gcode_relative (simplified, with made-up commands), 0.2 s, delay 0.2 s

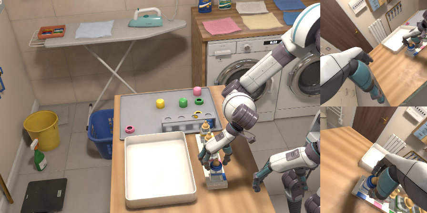R 618 -8 118, -1 1 -100, 97 -26 -1, 55, tips 17 20 153, 31 95 154, 6 96 154. L 599 354 352, 1 0 -100, -87 50 0, 119, tips 21 14 152, 30 -130 154, 6 -130 154. Base. Camera 1194 942 1268, -27 -75 -60, -92 38 -6

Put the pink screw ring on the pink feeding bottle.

T1 G91 G1 X0.0 Y-0.1 Z16.9 A0.0 B0.0 C0.0 S59.8
T1 M100 (thumb) 0.1 -1.6 0.1
T1 M100 (index) -0.6 1.7 0.0
T1 M100 (middle) 0.0 1.9 0.0
